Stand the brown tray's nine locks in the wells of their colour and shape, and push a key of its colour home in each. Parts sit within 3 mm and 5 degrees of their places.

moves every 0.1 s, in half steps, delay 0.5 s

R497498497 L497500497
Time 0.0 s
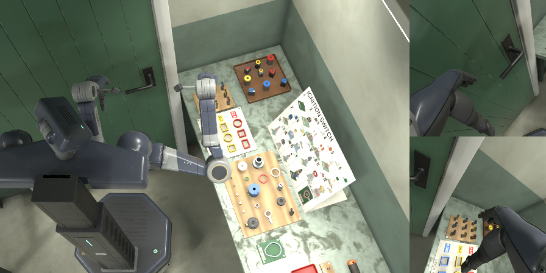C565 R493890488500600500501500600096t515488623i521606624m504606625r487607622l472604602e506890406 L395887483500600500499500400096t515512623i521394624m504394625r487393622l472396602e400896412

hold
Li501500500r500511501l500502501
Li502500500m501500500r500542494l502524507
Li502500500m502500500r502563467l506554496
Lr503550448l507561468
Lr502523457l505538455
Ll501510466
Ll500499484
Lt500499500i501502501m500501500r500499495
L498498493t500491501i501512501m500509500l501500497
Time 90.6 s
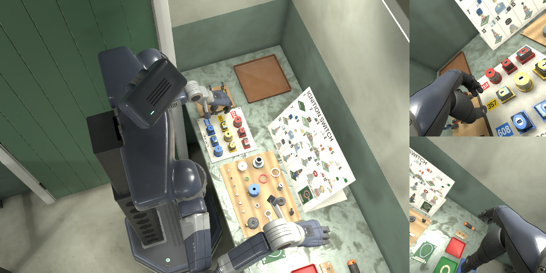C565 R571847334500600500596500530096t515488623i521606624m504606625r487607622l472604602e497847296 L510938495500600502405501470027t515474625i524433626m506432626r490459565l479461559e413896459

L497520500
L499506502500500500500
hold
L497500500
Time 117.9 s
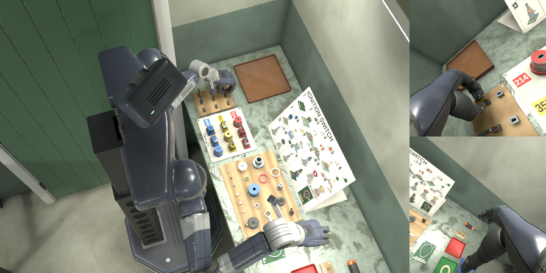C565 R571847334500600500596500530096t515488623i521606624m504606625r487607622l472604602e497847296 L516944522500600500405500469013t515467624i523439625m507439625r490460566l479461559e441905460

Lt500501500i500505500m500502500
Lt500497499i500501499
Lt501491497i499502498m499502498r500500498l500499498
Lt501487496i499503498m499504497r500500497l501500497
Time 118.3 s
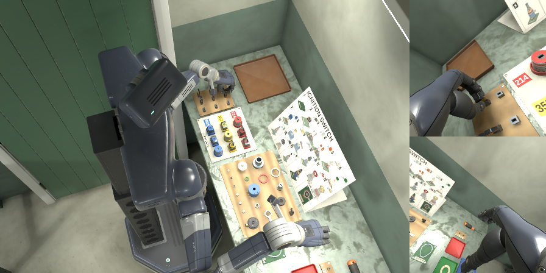C565 R571847334500600500596500530096t515488623i521606624m504606625r487607622l472604602e497847296 L517944522500600500405500469005t515464624i523444625m507444625r490460566l479461559e441905461

L499498502l501500497
L499484502t501490497i499505499m500505498r500500497l501500497
L500468500501500498500i499506498r500500497
L507460495l500500498
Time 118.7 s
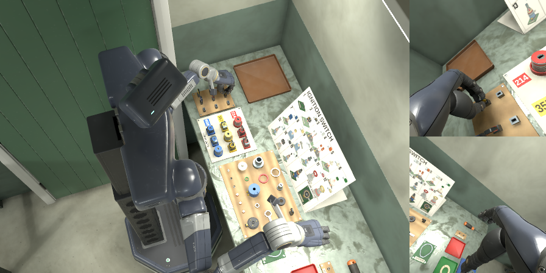C565 R571847334500600500596500530096t515488623i521606624m504606625r487607622l472604602e497847296 L517944522500600500405500469003t515464624i524446625m507446625r490460566l479461559e441905461

L517456486i499505498r500500497l500500498
L526456457
L531458424r500499497l500499498
L523466399500498497500
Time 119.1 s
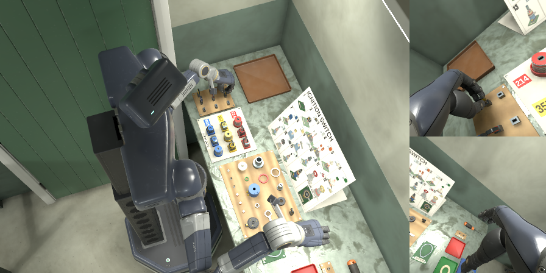C565 R571847334500600500596500530096t515488623i521606624m504606625r487607622l472604602e497847296 L517942522500600500405500469002t515462624i524445625m507446625r490460562l479461556e441906461

L512476384
L502484378r500499498l500499499
L494488381500500497500
L483494394
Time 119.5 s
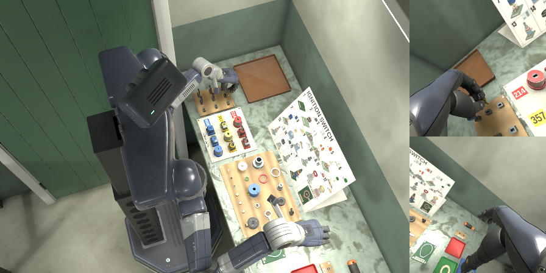C565 R571847334500600500596500530096t515488623i521606624m504606625r487607622l472604602e497847296 L522933515500600501405500469001t515462624i524446625m507446625r490460559l479461553e442906462

L475500410500498497500r500498499l500499499
L470504440
L469506468
L482504487
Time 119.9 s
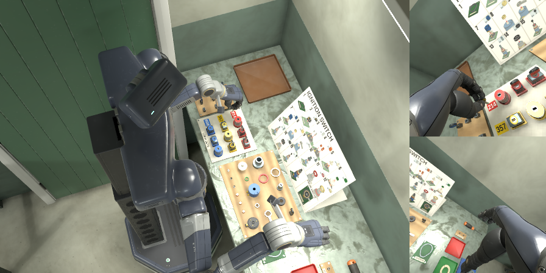C565 R571847334500600500596500530096t515488623i521606624m504606625r487607622l472604602e497847296 L524928490502600501405502469001t515462624i524446625m507446625r490459557l478459552e430903461

hold
hold
hold
hold
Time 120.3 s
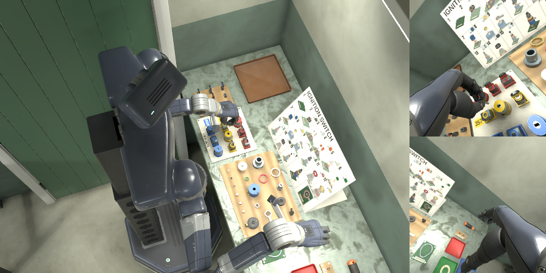C565 R571847334500600500596500530096t515488623i521606624m504606625r487607622l472604602e497847296 L519928473503600502405504468001t515462624i524446625m507446625r490457556l478458551e418899462

L500504494500502500500
L502508489502504501500
L503512487502504501500
L502516491500504500500
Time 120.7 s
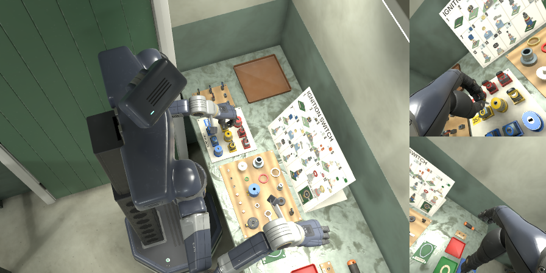C565 R571847334500600500596500530096t515488623i521606624m504606625r487607622l472604602e497847296 L518928472503600502405504468001t515462624i524446625m507446625r490457556l478458551e415897462

L500516494
L498516499
L497514500
L497512503500500500500
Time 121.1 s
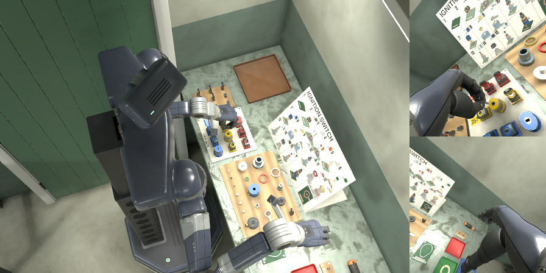C565 R571847334500600500596500530096t515488623i521606624m504606625r487607622l472604602e497847296 L518930470503600502405503469001t515462624i524446625m507446625r490457556l478458551e416898462

L497508503
hold
hold
L497508500
